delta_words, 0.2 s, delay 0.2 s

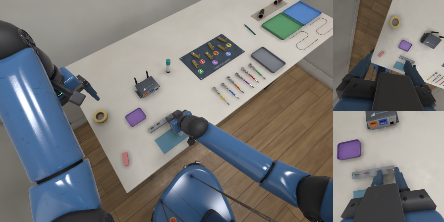R 17 655 264, -37 78 50, 81 0 59, 34. L -259 391 189, 0 100 0, 64 0 77, 94. Base. Camera 1491, -1 91 41, 100 1 0

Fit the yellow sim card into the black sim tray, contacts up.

R down 12 away 1 tipaway 0 close 12 L right 0 B500500500
